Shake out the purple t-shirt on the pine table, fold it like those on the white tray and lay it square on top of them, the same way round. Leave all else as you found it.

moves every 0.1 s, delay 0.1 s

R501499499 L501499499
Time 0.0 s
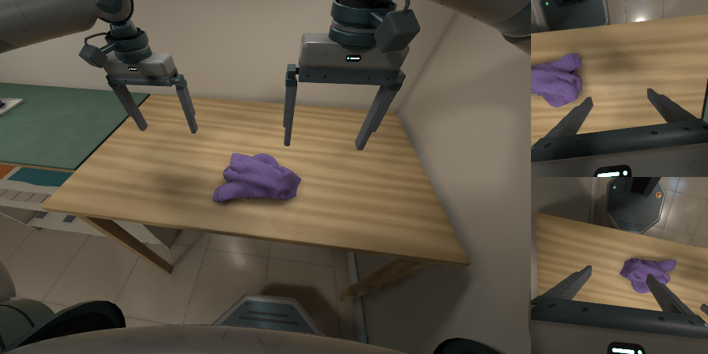C550 R526564326500600500400500509128e608520322 L434581361500600500400500509128e364525315 E505551

E509496
E533486
E566472
E599458
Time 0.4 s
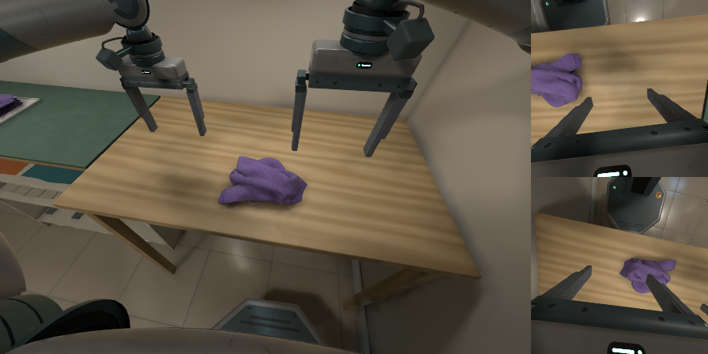C547 R537564322500600500402500520128e617520308 L449582366500600500402500520128e374526329 E511548

E623448
E634443
E630445
E611453
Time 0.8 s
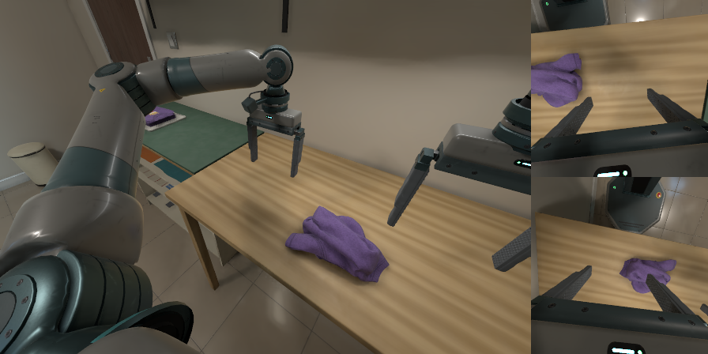C534 R577569286500600500427500568128e639525233 L525586369500600500427500568128e441530377 E542535

E579466
hold
hold
hold
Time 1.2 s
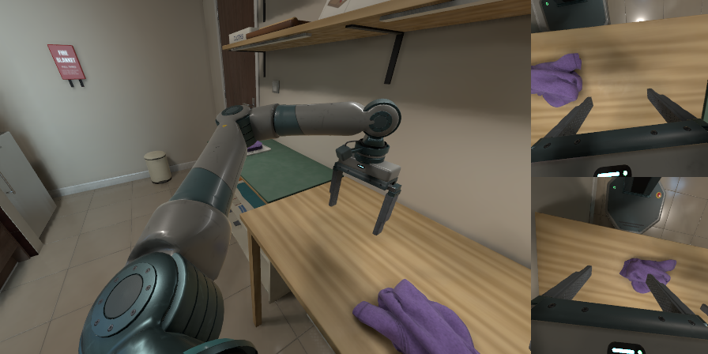C527 R589571262500600500447500585128e634527195 L561588356500600500447500585128e482532386 E558528

hold
hold
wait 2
B500501500
B500504500
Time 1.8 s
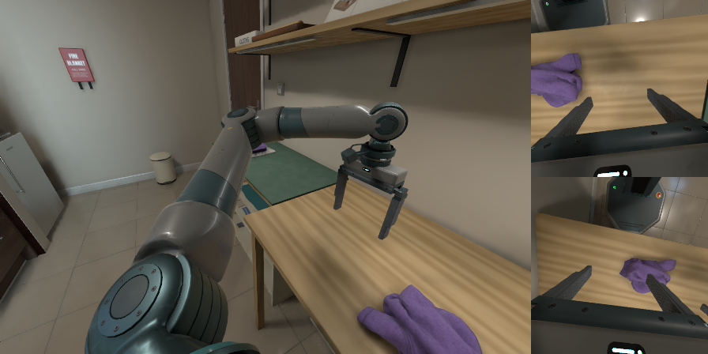C527 R589571261500600500448500585128e634527194 L562588356500600500448500585128e483532386 E558528

B500508500
B500513500
B500519500
B500524500
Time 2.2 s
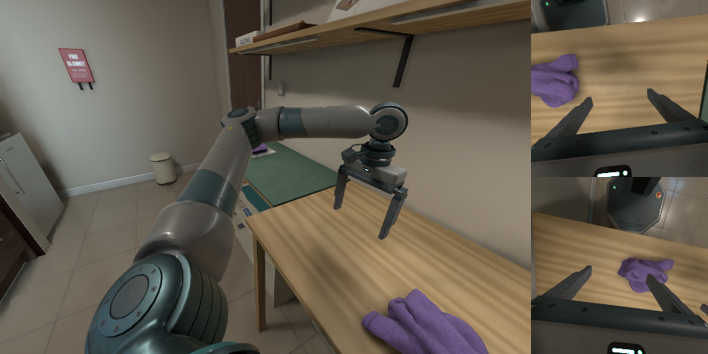C527 R589571262500600500448500585128e634527194 L562588356500600500448500585128e483532386 E558528

B500528500
B500532500
B500536500
B500540500
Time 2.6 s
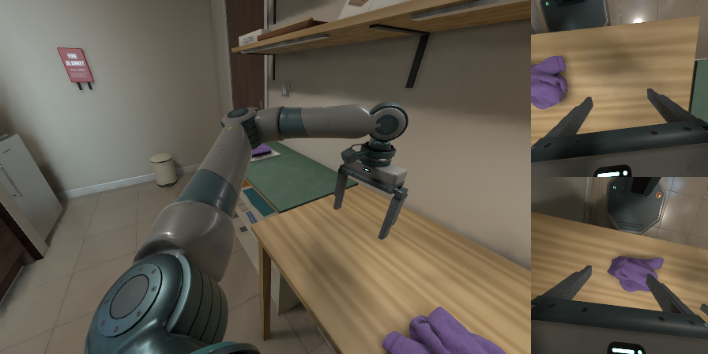C527 R589571261500600500448500585128e634527194 L562588356500600500448500585128e483532386 E558528

B500544500
B500549500
B500553500
B500556500
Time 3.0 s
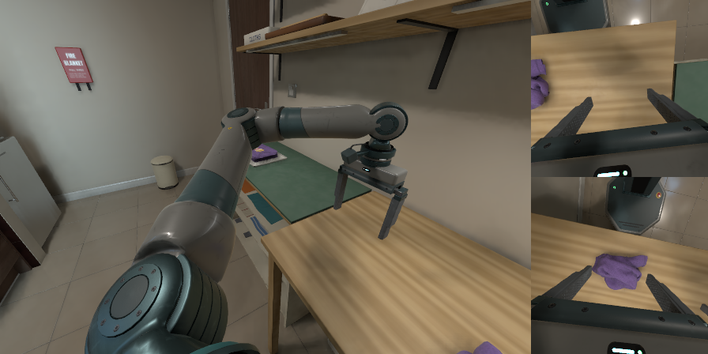C527 R589571261500600500448500585128e636527192 L562588356500600500448500585128e484532384 E558528

B500559501
B500562501
B500564500
B500567500
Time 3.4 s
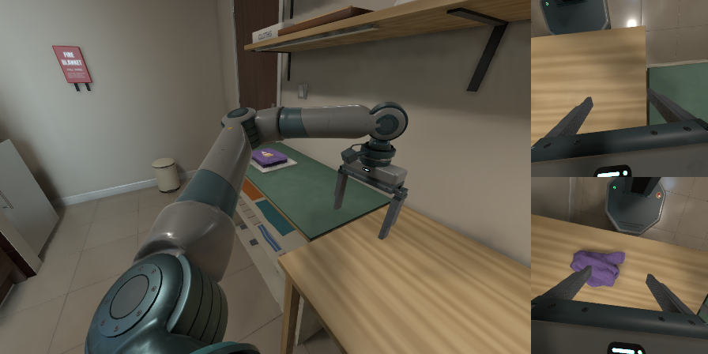C527 R589571261500600500448500585128e634527194 L562588356500600500448500585128e483532386 E558528

B500569500
B500571500
B500573500
B500574500
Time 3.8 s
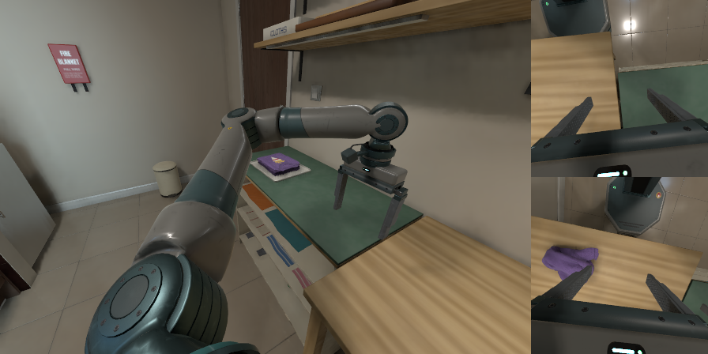C527 R589571261500600500448500585128e634527194 L562588356500600500448500585128e483532386 E558528

B500575501
B500576501
B500576500
B500576500
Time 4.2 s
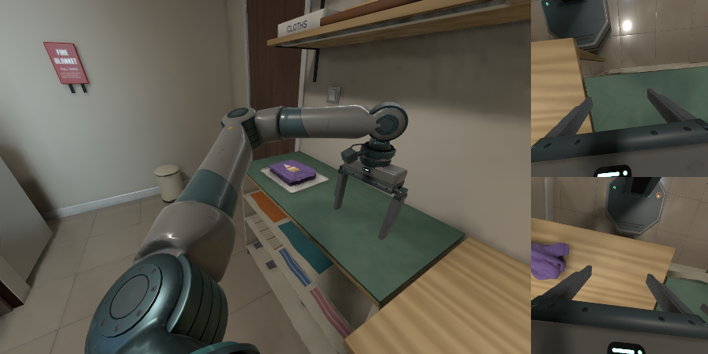C527 R589571261500600500448500585128e634527194 L562588356500600500448500585128e483532385 E558528

B500576500
B500576500
B500575500
B500573500
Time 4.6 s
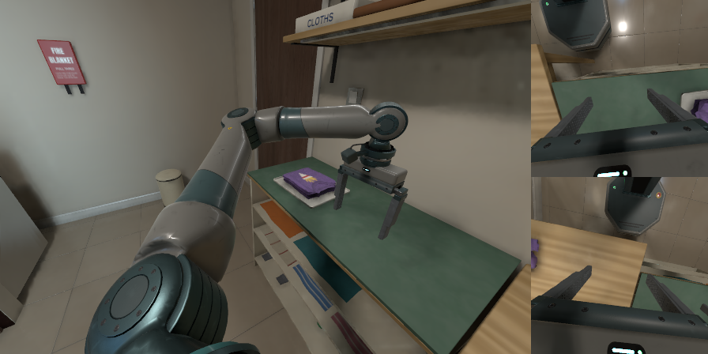C527 R589571261500600500448500585128e634527194 L562588356500600500448500585128e483532385 E558528

B500572500
B500570501
B500568501
B500566500
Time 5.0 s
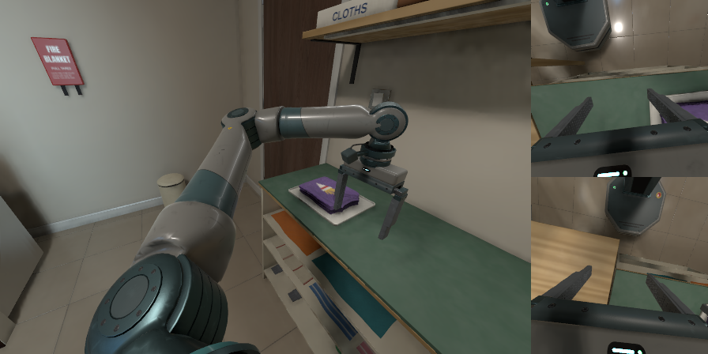C527 R589571261500600500448500585128e636527190 L562588356500600500448500585128e485532382 E558528

B500564500
B500560500
B500557500
B500554500
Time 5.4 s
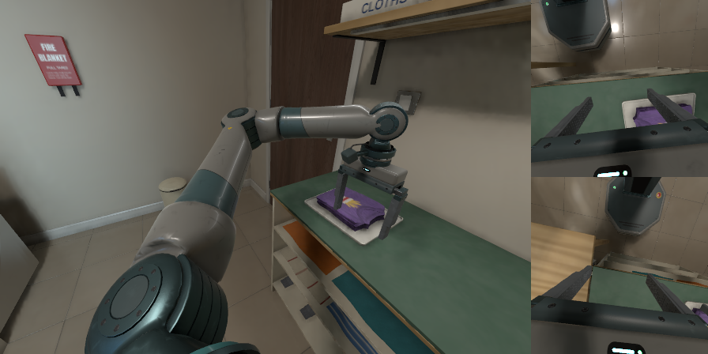C527 R589571261500600499448500585128e634527193 L562588356500600500448500585128e483532385 E558528

B500551500
B500547500
B500543500
B500538500
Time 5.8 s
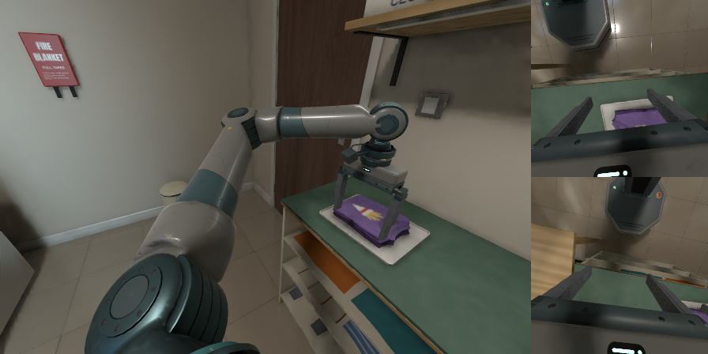C527 R589571261500600499448500585128e635527193 L562588356500600500448500585128e483532385 E558528

B500534500
B500530500
B500526500
B500521501
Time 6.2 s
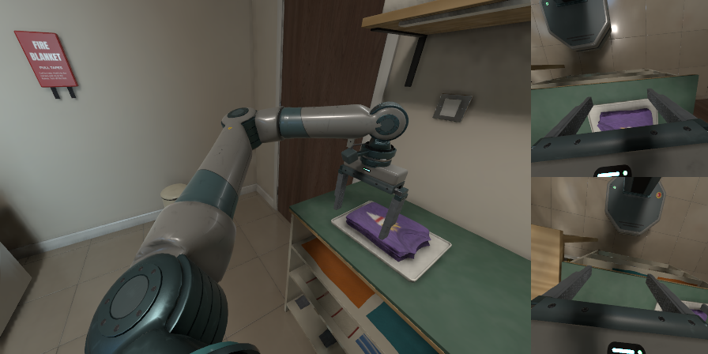C527 R589571261500600499448500585128e634527193 L562588355500600500448500585128e484532385 E558528

B500516501
B500511500
B500506499
B501504500
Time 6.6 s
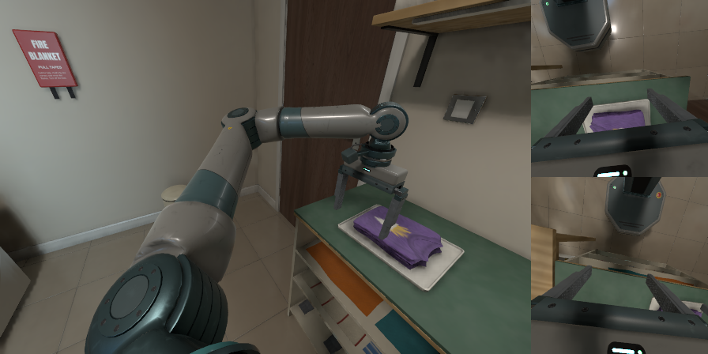C527 R589571261500600499448500585128e635527193 L562588355500600500448500585128e484532385 E558528

B506509500
B514519500
B523531500
B530540500
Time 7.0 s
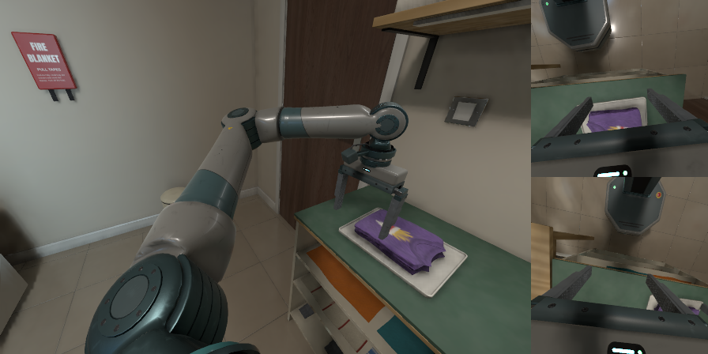C527 R590571262500600500448500585128e634527193 L562588356500600500448500585128e483532385 E558528

B535546500
B536548500
B536548500
B533544500
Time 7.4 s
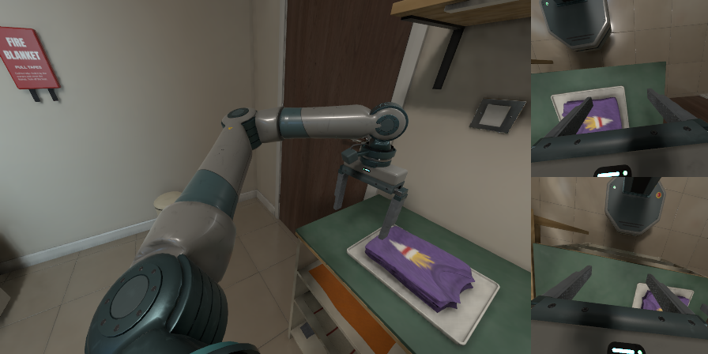C527 R589571261500600499448500585128e634527193 L562588356500600500448500585128e483532385 E558528

B527537500
B520527500
B512516500
hold
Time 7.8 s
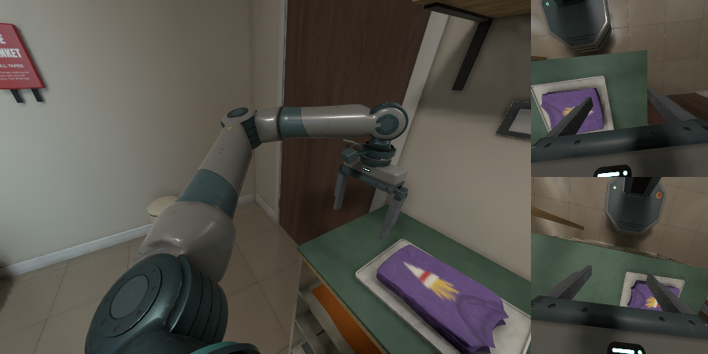C528 R589571260500600499448501585128e634527192 L562588355500600499448501585128e483532384 E558528

hold
hold
hold
hold
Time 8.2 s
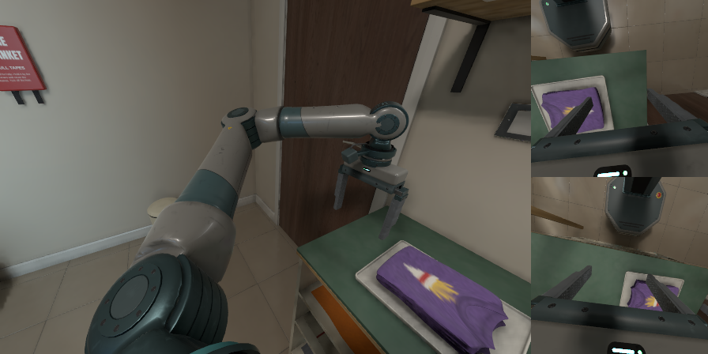C527 R589571261500600500448500585128e634527194 L562588356500600500448500585128e483532386 E558528

hold
hold
hold
E495502
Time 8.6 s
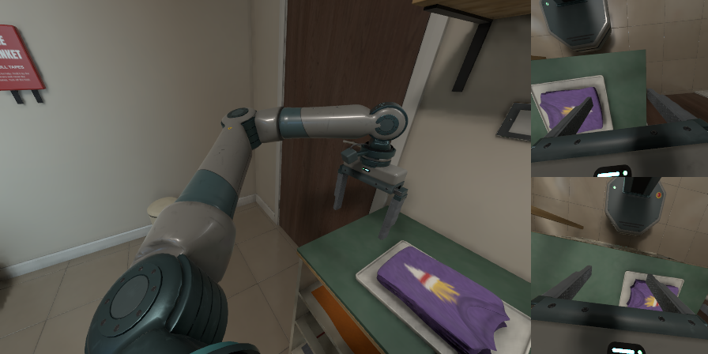C527 R589571261500600500448500585128e634527194 L562588356500600500448500585128e483532386 E558528

E475509
E443521
E410533
E385543
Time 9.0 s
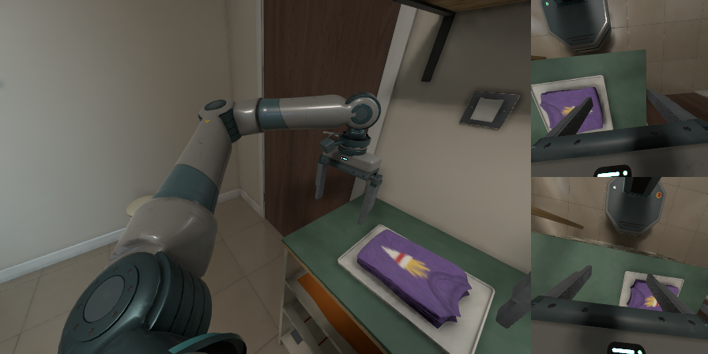C531 R582570279500600500433500574128e639526221 L537587366500600500433500574128e454531381 E547532

E374547
E381544
E404535
E439522
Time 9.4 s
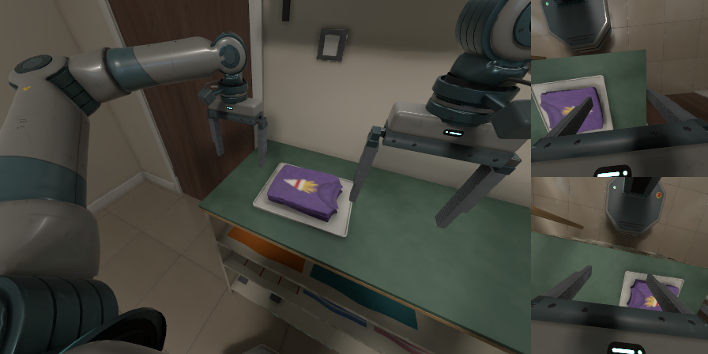C542 R547566315500600500405500532128e625522293 L465583370500600500405500532128e386527342 E518543

hold
hold
hold
hold
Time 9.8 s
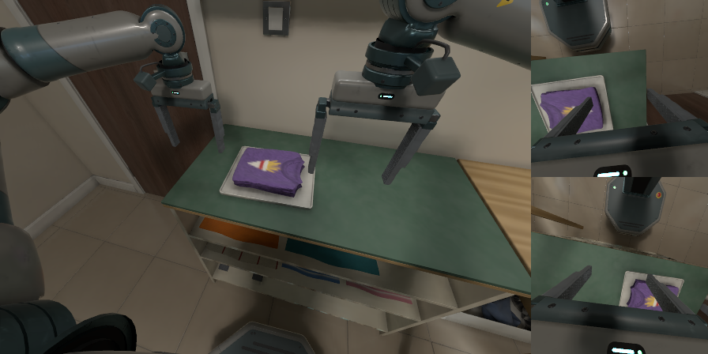C544 R538565321500600500402500522128e618521306 L451582366500600500402500521128e375526330 E512545

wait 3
B496495500
B489485500
R502499497 L502498497 B481474500
B474464500
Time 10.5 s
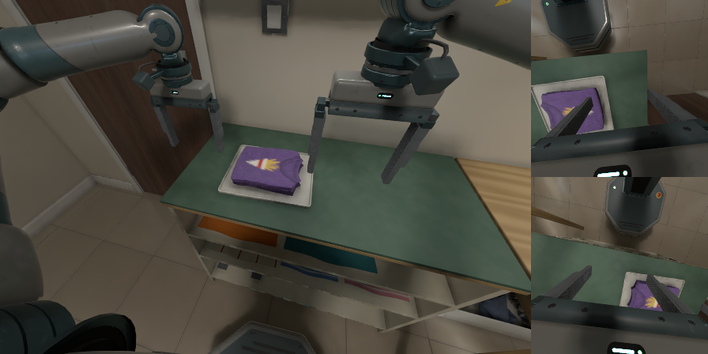C545 R538566320501600499402501521128e621521303 L451583366500600499402501521128e378526327 E512545

B469457500
B465452501
B464450501
B465451500
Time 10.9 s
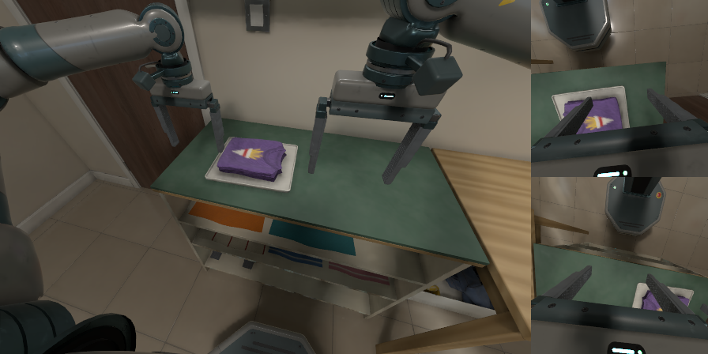C544 R538565320500600500402500522128e620521304 L451582366500600500402500521128e377526327 E512545

B467455500
B471461500
B478469500
B486479500
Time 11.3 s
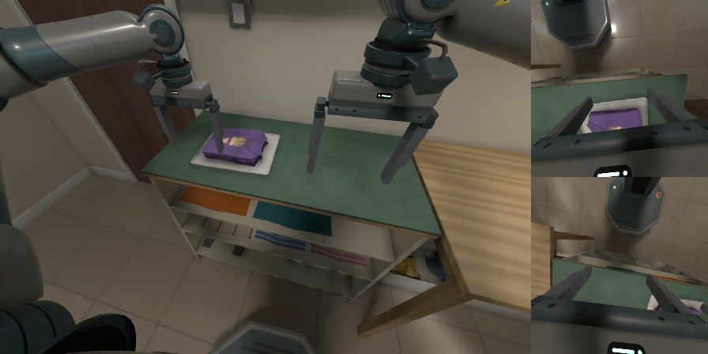C544 R538565321500600500402500521128e618521306 L451582366500600500402500521128e375527330 E512545

B493491500
B498496500
B501494500
B501488500
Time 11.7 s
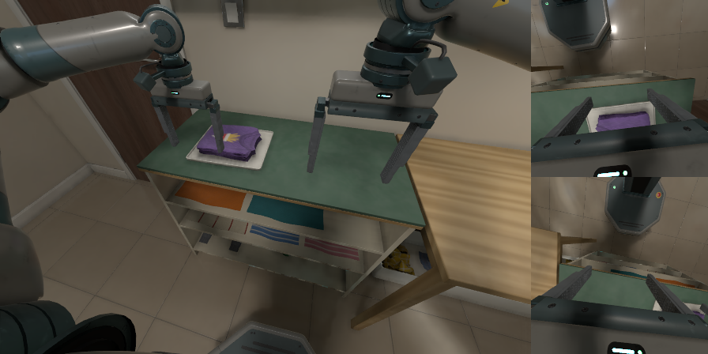C544 R538566321500600499402500522128e619521307 L451583366500600499402500521128e376527330 E512545

B500482500
B499475500
B500470500
B500465500
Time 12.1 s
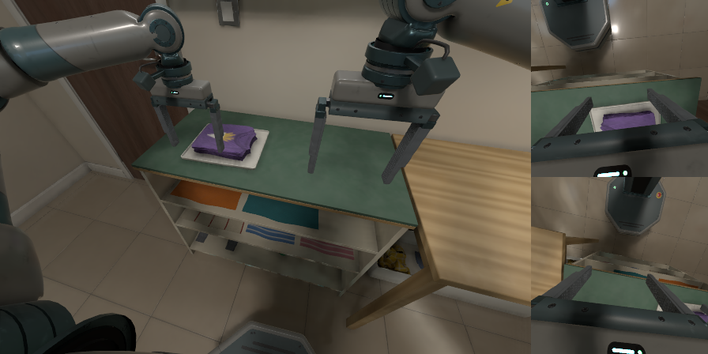C544 R538565321500600500402500522128e620521306 L451582366500600500402500521128e377526330 E512545

B500461500
B500456500
B500451500
B500447500
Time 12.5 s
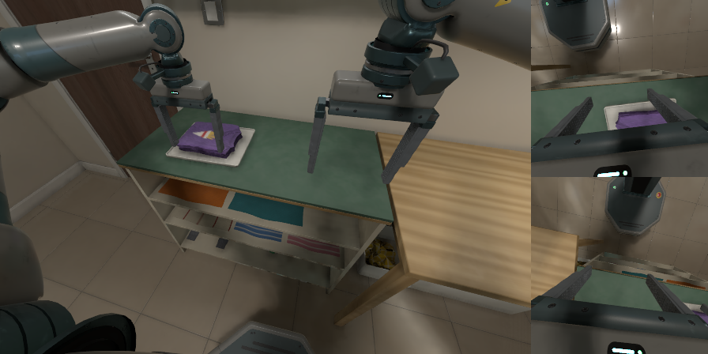C544 R538565321500600499402500522128e618521306 L451583366500600500402500521128e375526330 E512545

B500443499
B500440499
B500436500
B500433500
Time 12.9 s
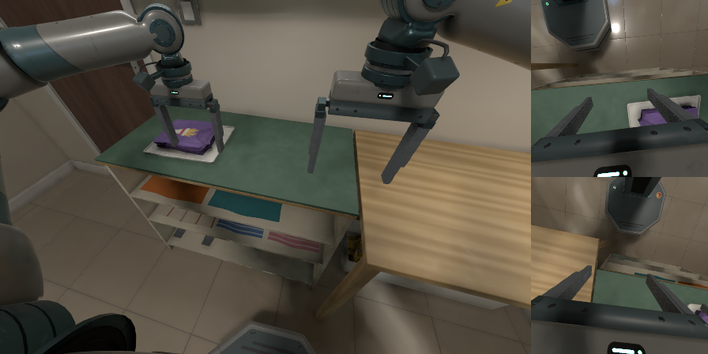C544 R538565321500600500402500522128e622521306 L451583366500600500402500521128e378526329 E512545

B500431500
B500429500
B500427500
B500426500
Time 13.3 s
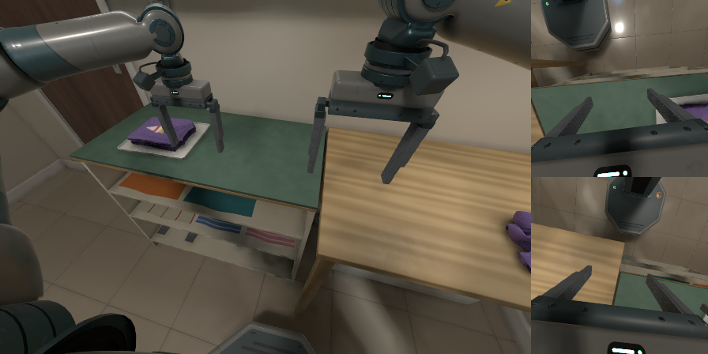C544 R538565321500600500402500521128e622521305 L451583366500600500402500521128e379526329 E512545

B500426499
B500425499
B500425500
B500425500
